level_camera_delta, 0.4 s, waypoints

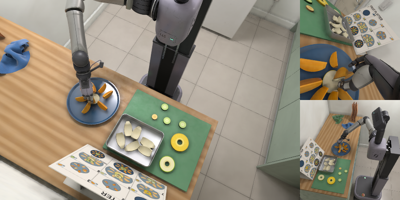R -198 938 446, 0 100 0, 17 0 -98, 32, tips 12 9 105, 13 70 105, 5 37 63, -8 33 56. Base. Camera 1016, 9 90 42, 100 -10 0

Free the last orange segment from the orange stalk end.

R500513500500500500501t500500500i500500500m500500500r499500500 B500500500
